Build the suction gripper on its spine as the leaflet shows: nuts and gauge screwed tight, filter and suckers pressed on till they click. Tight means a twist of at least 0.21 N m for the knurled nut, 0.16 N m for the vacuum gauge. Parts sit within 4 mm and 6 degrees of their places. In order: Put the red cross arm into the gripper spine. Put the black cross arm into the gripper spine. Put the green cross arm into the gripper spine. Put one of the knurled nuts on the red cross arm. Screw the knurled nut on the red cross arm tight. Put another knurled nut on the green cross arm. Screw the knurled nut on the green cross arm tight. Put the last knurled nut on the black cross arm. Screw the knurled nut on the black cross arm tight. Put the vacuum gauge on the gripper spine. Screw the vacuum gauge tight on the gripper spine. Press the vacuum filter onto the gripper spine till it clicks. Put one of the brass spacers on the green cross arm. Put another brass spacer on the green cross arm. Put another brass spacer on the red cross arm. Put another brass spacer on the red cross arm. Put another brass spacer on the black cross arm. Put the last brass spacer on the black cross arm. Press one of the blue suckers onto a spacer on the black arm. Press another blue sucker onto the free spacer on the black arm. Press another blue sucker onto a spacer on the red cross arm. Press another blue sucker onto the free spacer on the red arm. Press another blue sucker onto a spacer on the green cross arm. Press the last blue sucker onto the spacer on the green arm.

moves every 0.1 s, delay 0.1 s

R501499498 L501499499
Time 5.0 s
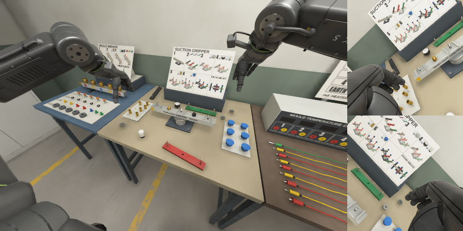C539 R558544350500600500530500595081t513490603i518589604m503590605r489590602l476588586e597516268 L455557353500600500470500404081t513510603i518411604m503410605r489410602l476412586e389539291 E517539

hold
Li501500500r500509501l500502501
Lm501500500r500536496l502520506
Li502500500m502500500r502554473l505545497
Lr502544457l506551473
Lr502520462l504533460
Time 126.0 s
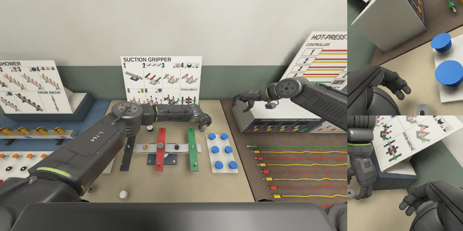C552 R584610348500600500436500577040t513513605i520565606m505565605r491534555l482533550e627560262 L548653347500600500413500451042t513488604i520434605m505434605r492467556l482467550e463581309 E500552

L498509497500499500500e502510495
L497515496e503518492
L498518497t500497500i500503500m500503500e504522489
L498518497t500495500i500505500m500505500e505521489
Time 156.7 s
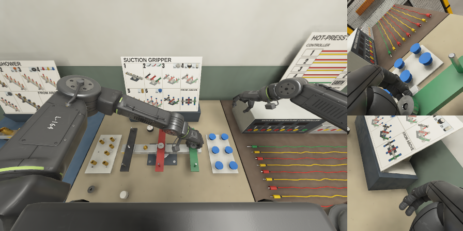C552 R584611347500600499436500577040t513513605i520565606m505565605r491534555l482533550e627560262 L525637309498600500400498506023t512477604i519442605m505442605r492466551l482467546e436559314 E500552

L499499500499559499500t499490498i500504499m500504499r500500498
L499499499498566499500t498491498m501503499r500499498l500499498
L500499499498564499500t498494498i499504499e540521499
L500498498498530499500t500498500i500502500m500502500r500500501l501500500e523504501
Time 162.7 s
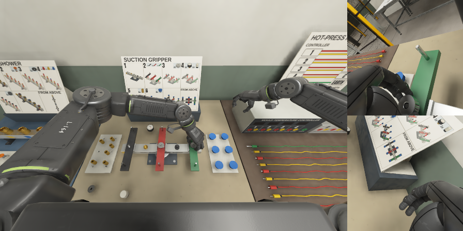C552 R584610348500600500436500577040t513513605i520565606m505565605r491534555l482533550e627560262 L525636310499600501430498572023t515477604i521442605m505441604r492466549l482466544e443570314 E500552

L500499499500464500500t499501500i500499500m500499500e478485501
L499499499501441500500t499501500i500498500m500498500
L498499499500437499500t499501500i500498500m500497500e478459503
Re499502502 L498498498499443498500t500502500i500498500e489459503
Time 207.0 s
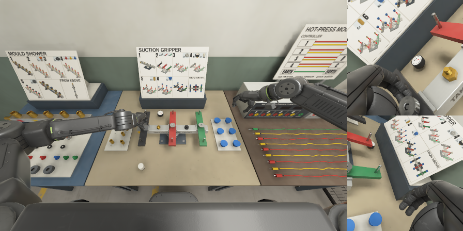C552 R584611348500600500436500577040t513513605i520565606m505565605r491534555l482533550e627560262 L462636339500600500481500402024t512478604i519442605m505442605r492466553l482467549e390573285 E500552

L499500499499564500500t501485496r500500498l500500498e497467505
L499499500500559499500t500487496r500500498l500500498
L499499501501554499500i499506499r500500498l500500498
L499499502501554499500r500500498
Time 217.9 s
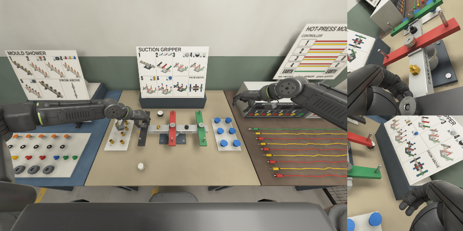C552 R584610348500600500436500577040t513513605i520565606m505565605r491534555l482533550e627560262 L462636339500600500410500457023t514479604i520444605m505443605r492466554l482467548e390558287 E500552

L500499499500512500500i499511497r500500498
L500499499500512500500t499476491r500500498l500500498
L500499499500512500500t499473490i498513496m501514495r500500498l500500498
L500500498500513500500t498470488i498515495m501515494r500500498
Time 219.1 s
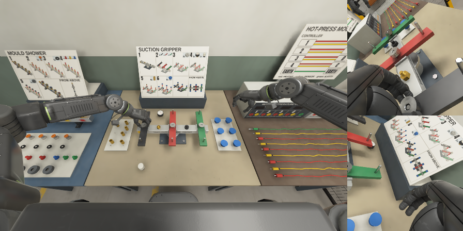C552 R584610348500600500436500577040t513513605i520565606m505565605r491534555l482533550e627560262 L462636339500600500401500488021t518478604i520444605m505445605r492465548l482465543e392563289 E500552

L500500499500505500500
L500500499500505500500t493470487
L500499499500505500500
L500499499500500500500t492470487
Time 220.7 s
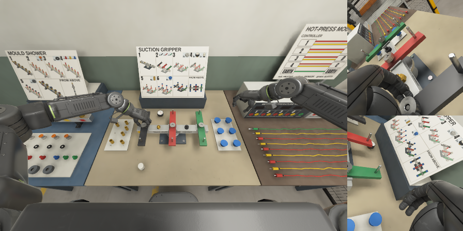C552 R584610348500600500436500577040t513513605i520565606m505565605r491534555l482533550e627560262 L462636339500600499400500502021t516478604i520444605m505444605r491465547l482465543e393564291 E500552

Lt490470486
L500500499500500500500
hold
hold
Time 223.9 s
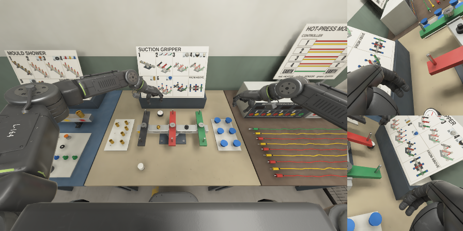C552 R584610347500600500436500577040t513513605i520565606m505565605r491534555l482533550e627560262 L476626373500600498409499459053t512494605i520428605m505429606r491466555l482467550e413560306 E500552

L506551515502483500500
L502549506502486500500
L500540502502490500500
L499532499501493500500
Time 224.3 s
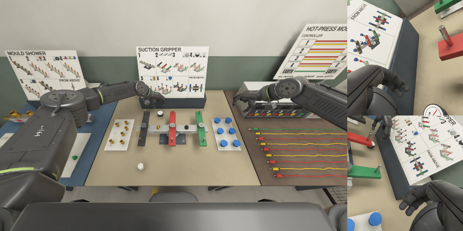C552 R584610347500600500436500577040t513513605i520565606m505565605r491534555l482533550e627560262 L479642379500600499418500443053t512494605i520428605m505428606r491466555l482467550e422569309 E500552

L499521498
L499512498
hold
hold
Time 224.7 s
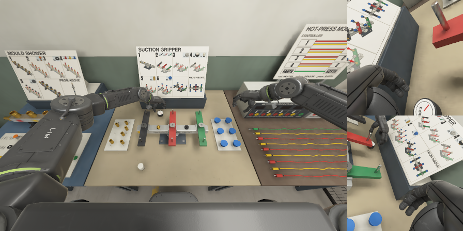C552 R584610347500600500436500577040t513513605i520565606m505565605r491534555l482533550e627560262 L479649379500600500420500440053t512494605i520428605m505428606r491466555l482467550e425574309 E500552

hold
L500504496
L500509493
L501516493
L500520495t500497500i500503500m500503500
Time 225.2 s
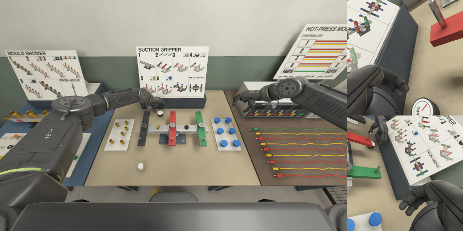C552 R584610347500600500436500577040t513513605i520565606m505565605r491534555l482533550e627560262 L479651379500600500420500440053t512494605i520428605m505428606r491466555l482467550e425574309 E500552

L500520497t500495500i500505500m500505500e511513500
L499517498i500505500m500505499e510511500
L499510499501500501500t500495500i500505500m500506499e507506500
Lt500496500i500505500m500505500
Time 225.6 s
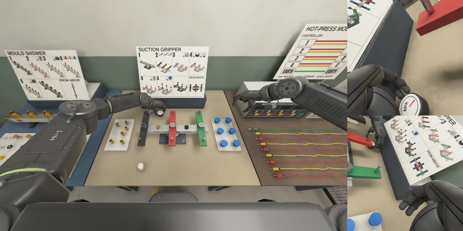C552 R584610347500600500436500577040t513513605i520565606m505565605r491534555l482533550e627560262 L479657378500600500420500440045t512490605i520432605m505433605r491466555l482467550e427578308 E500552

L499501498t500496500i500505500m500505500
Lt500496500i500505500m500505500
Li500501500m500501500
Lt501489499i500504500m500504499r500500499l500500499
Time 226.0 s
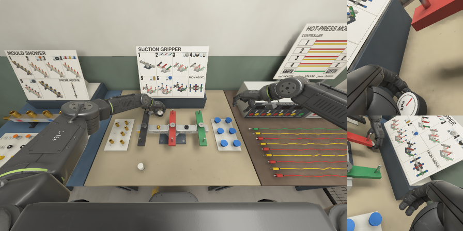C552 R584610347500600500436500577040t513513605i520565606m505565605r491534555l482533550e627560262 L479658378499600500420500440038t512487605i520437605m505437605r491466555l482467550e428579308 E500552

Lt502482497i499507499m500507498r500500497l501500498
Lt502482496i499508498m500508497
Lt502480496i499511498m500510497l501499498
Lr500500498l501500498
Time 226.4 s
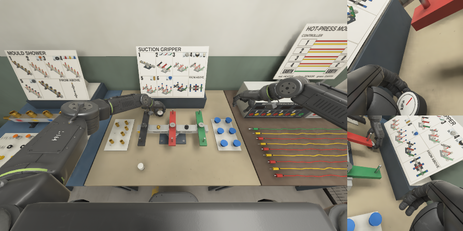C552 R584610348500600500436500577040t513513605i520565606m505565605r491534555l482533550e627560262 L479658378499600500420500440035t512485605i520437605m505438605r492466553l483467548e428579308 E500552

L500495499r500500498l500500498
L499488499500499500500r500500498l500500498
L499477496500496500500
L500467489500492500500r500500498l500500498
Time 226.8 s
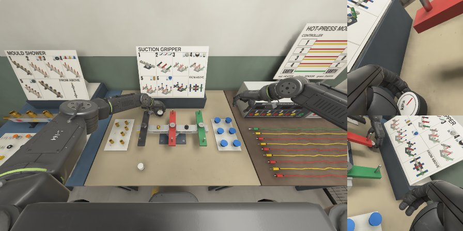C552 R584610347500600499436500577040t513513605i520565606m505565605r491534555l482533550e627560262 L479656378499600500421500439035t512485605i520438606m505438605r492466551l482467545e427578308 E500552

L501461480500487500500
L500460471500483499500e481441502
L500461463499481499500r500499498l500499499e476452495
L501461458499479499500
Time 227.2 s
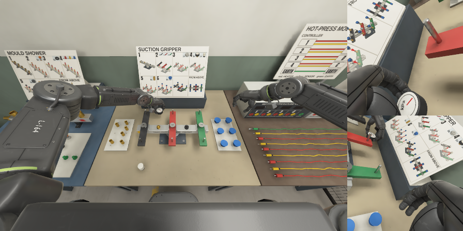C552 R584610347500600499436500577040t513513605i520565606m505565605r492534555l482533550e627560262 L479645372499600501431500428035t512485605i520438606m505438605r492466549l482467544e421562310 E500552

L502462457499477499500
L502462457500476499500
L502463456500476499500
L502465455500476500500e484491490
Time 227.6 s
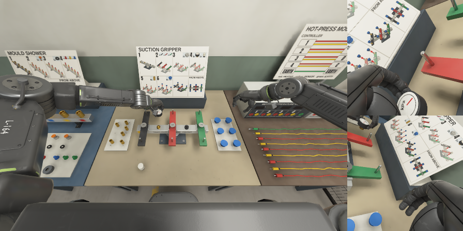C552 R584610348500600499436500577040t513513605i520565606m505565605r491534555l482533550e627560262 L480633358500600500451500413035t512485605i520438606m505438605r492465548l482466543e411554305 E500552

L502472454500478500500e489493493
L502485456500481500500e495498497
L502498464500485500500
L501509477500489500500m500506499r500499499l500499500
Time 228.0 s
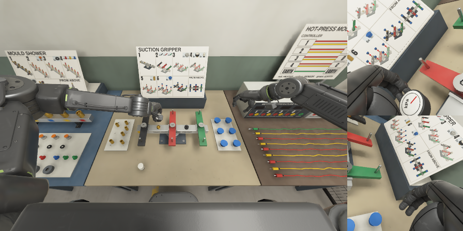C552 R584610348500600500436500577040t513513605i520565606m505565605r491534555l482533550e627560262 L481624343501600500474501403033t512485605i520437606m505441604r492465548l482466543e406553302 E500552

L500514488
L499510495499497500500
hold
hold
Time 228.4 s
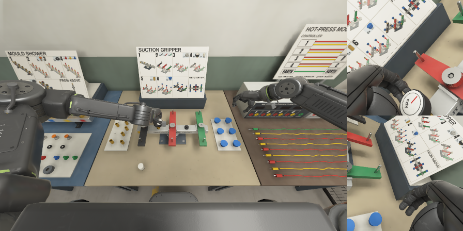C552 R584611348500600499436500577040t513513605i520565606m505565605r491534555l482533550e627560262 L481628339501600500481500402033t512485605i520437606m505441605r492464547l482465543e407556303 E500552

hold
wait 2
L497500499
L495500499501500498500t503481495i498512497
L493500499501500497500
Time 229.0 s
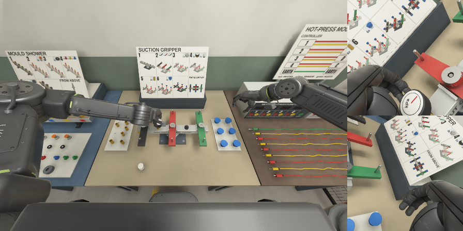C552 R584611348500600500436500577040t513513605i520565606m505565605r491534555l482533550e627560262 L481629339501600500482500402033t512485605i520437606m505441605r492464547l482465543e407556303 E500552

L495501499
L497503499
L499505499
L499505499
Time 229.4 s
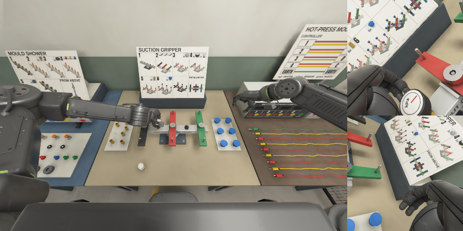C552 R584611348500600500436500577040t513513605i520565606m505565605r491534555l482533550e627560262 L480629339503600500482501402033t513484604i520437605m505441605r492464547l482465543e405557301 E500552

L499505499
L499505499
L499505499
L499504499
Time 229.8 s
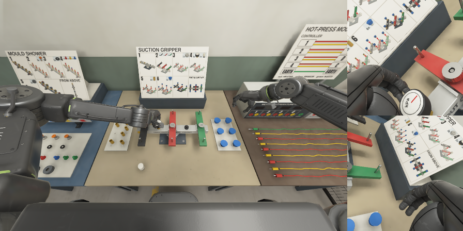C552 R584611348500600500436500577040t513513605i520565606m505565605r491534555l482533550e627560262 L480631339503600500482501402033t513484604i520437605m505441605r492464547l482465543e405558301 E500552

hold
L500501498
hold
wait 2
Le497516496
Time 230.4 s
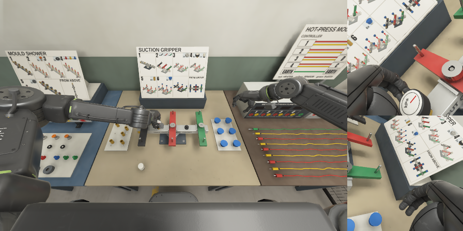C552 R584611348500600500436500577040t513513605i520565606m505565605r491534555l482533550e627560262 L480632339503600500482501402033t512484604i520437605m505441605r492464547l482465543e405559301 E500552

Le492531490
Le491542486
Le493544484
Le496545483
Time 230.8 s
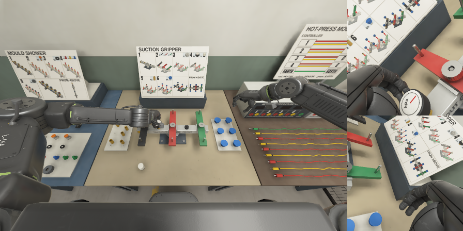C552 R584610348500600500436500577040t513513605i520565606m505565605r491534555l482533550e627560262 L480632339503600500482501402033t512484604i520437605m505441605r492464547l482465543e403566299 E500552

Le498542483
Le500532487
hold
hold
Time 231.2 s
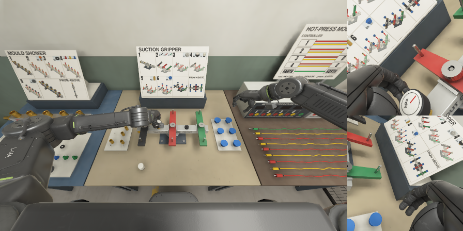C552 R584610348500600500436500577040t513513605i520565606m505565605r491534555l482533550e627560262 L480632339503600500482501402033t512484604i520437605m505441605r492464547l482465543e401579294 E500552

hold
hold
L500499499
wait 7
L500500499500523500500t502484497i499511498m500505499
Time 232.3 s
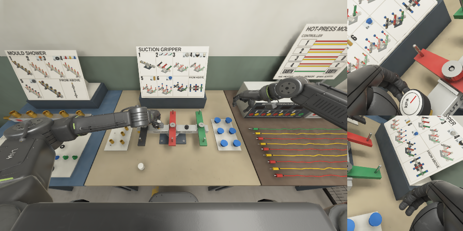C552 R584610348500600500436500577040t513513605i520565606m505565605r491534555l482533550e627560262 L480631339503600500482501402033t512484604i520437605m505441605r492464547l482465543e401581293 E500552

L500502498501545500500t501493499i500505499m500502499
L500502497501562500500t500501500i500499500m501500500
L500502497502567500500m501500500e488467501
L499501497502566499500m500502500
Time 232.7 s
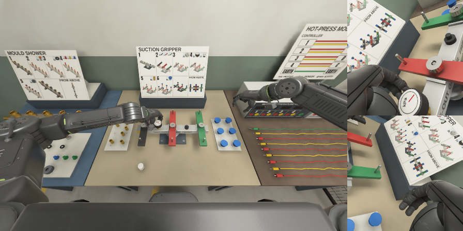C552 R584610348500600499436500577040t513513605i520565606m505565605r491534555l482533550e627560262 L480632339502600499438500422036t512484604i520433605m505437605r492464547l482465543e397576290 E500552

L498499499502563499500t500499500i500501500m500502499r500502506l501502505
L498498500502563499500t501493500i500504500m500505499r500502508l501502506
L498498499502566499500t501487498i500507499m500509498r500501505l500501504
L499499498501570498500t501484496i499510498m500511497r500499499l500499499e534511524
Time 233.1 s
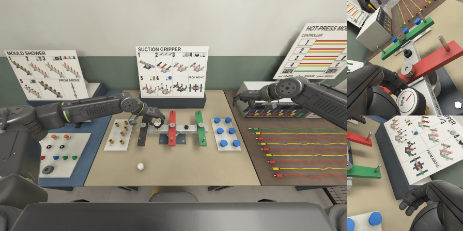C552 R584610347500600500436500577040t513513605i520565606m505565605r491534555l482533550e627560262 L479632339501600500401501484036t513481604i520431606m504434606r492467553l482467548e397569294 E500552

L499499497501571498500t501487497i499510499r500500498l500500499e543505530
L501499496500558499500t501495499i500505500m501506499r500500499
L504501495499536502500t501501500i501500500m501500500r500500502l500500501
L504502495499502503500t502501500i500498500m501499500r500500502l500500501
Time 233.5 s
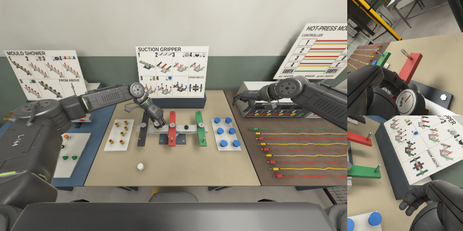C552 R584610347500600499436500577040t513513605i520565606m505565605r491534555l482533550e627560261 L480632339503600501416502554035t511481604i520432605m504434606r492466552l482467547e409571301 E500552

L502502496499469503500t502501500i500496500m500497500
L500501497499445502500t502500500i500496500m500497500e467491481
L499500498500433501500m500497500
L500499498500432500500t502499500i500500501
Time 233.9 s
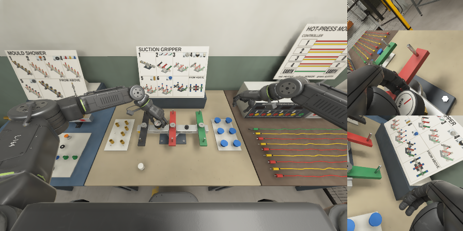C552 R584610347500600500436500577040t513513605i520565606m505565605r491534555l482533550e627560262 L481633339498600500403498524043t511486604i520429605m504432606r492466553l482467548e408571301 E500552

L501498497500435498500t502499500i500502500e477488484
L502498496500438498500i500504500e484509484
L502499497501437498500e491527485
L501499499502433499500t500501500m501505499r500500502l500500502
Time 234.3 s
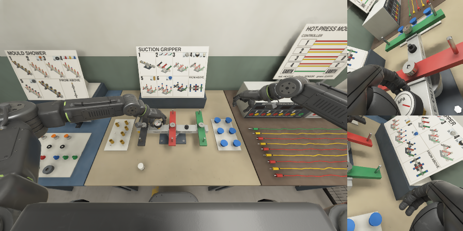C552 R584610348500600500436500577040t513513605i520565606m505565605r491534555l482533550e627560262 L481633338498600498412497452042t513486604i520431606m505431606r492466553l482467548e399567296 E500552

L500498501503429499500i500505500m501506499
L500496502503434499500
L500496502503454499500i500502500m500501500
L499497501502482500500t500495500i500501500m500502500
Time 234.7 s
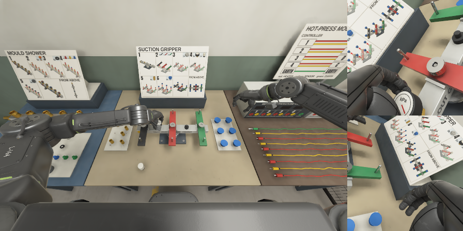C552 R584610348500600499436500577040t513513605i520565606m505565605r491534555l482533550e627560262 L481633339500600498469498405039t513486604i520435606m506434605r492466555l482467550e401578294 E500552

L499499499501518500500t500489498i499503499m499504499r500500498l501500498e492490497
L498500498500546500500t501483497i499507499m499507498
L498500499500563500500i499506499r500500497
L498500500500568499500t500484497i500507499m500509498l500500498
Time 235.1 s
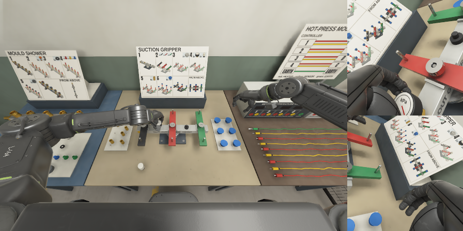C552 R584610348500600500436500577040t513513605i520565606m505565605r491534555l482533550e627560262 L482633339499600498450498413035t514483604i520436605m505435605r492466554l482467548e401578294 E500552

L498499501501567498500t499485497r500500498
L498499502501564498500t499486497r500500498l500500498
L499499502501564498500t499487497i499506499r500500498l500500498
L500498502500567498500t498488498i499505499m501507499r500500498
